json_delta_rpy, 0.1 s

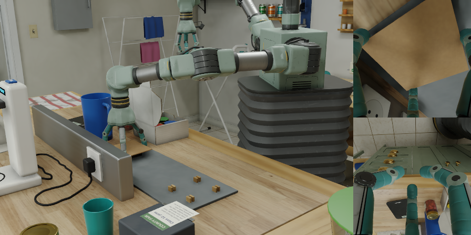R 391 -365 275, 0 0 -100, 0 100 0, 28, tips 0 -22 146, 19 11 146, -19 11 146. L 666 255 34, 0 0 -100, -84 -54 0, 140, tips 0 81 146, 67 -36 147, -68 -36 147. Base. Camera 555 1543 508, -5 -96 -28, -100 6 -3

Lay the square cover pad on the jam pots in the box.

{"left": {"position": {"x": -0.3, "y": -0.3, "z": 7.0}, "grip": 0.88}}
